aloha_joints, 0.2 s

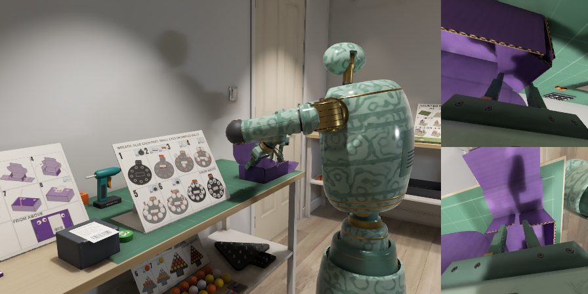R joints 100 38 -99 108 110 -89 8, 490 -134 874, 8 9 -99, -100 2 -7, 34. L joints 89 28 -100 122 67 -106 133, 503 77 869, 64 0 -77, 0 100 0, 45. Torso joints 259. Base. Camera -358 1374 1249, 62 -77 -18, -78 -62 -1
[1.558, 0.490, -1.739, 2.122, 1.174, -1.856, 2.314, 0.40, 1.737, 0.661, -1.722, 1.882, 1.915, -1.558, 0.138, 0.31, 0.259, 0.000, 0.000, 0.000]

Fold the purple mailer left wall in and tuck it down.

[1.533, 0.475, -1.772, 2.085, 1.122, -1.822, 2.306, 0.26, 1.718, 0.654, -1.728, 1.861, 1.911, -1.551, 0.122, 0.32, 0.260, 0.000, 0.000, 0.000]
